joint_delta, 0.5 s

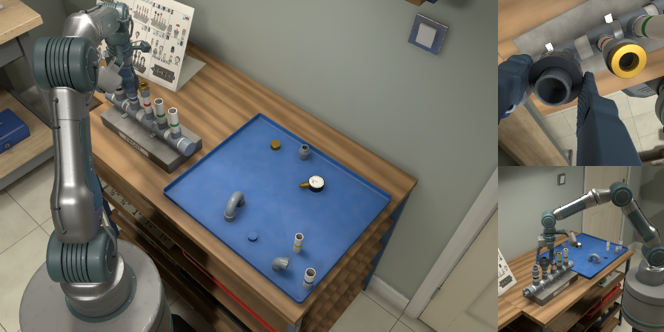R joints -40 30 87 0 63 -99, 483 384 205, 0 1 -100, -65 -76 -1, 55. Torso joints 96. Base. Camera -138 -607 1209, 48 40 -78, 65 -76 1

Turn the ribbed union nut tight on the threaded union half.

R487506491502508819499 B500500500
